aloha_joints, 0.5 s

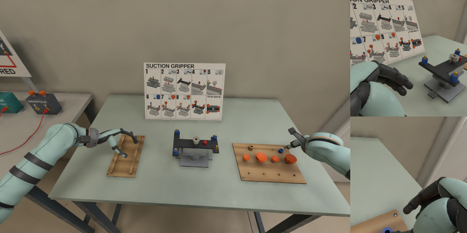R joints 26 65 -36 90 45 -63 121, 539 -451 79, 36 24 -90, 55 -83 0, 19, tips 13 17 105, 13 61 106, 5 37 62. L joints 17 47 -14 103 110 -68 33, 439 186 151, -26 -72 -65, -94 34 0, 55, tips 12 -6 105, 18 -73 106, 3 -73 106. Torso joints 341. Base. Camera 98 4 627, 73 4 -68, 6 -100 0
[0.304, 0.826, -0.250, 1.790, 1.926, -1.182, 0.571, 0.68, 0.012, -0.006, 0.105, 0.018, -0.073, 0.106, 0.003, -0.073, 0.106, 0.455, 1.143, -0.628, 1.574, 0.792, -1.097, 2.110, 0.23, 0.013, 0.017, 0.105, 0.013, 0.061, 0.106, 0.005, 0.037, 0.062, 0.341, 0.000, 0.000, 0.000]

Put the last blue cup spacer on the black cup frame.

[0.304, 0.826, -0.250, 1.790, 1.926, -1.182, 0.572, 0.68, 0.012, -0.005, 0.105, 0.018, -0.073, 0.106, 0.003, -0.073, 0.106, 0.453, 1.093, -0.640, 1.506, 0.733, -1.066, 2.108, 0.23, 0.013, 0.017, 0.105, 0.013, 0.060, 0.106, 0.005, 0.037, 0.062, 0.341, 0.000, 0.000, 0.000]
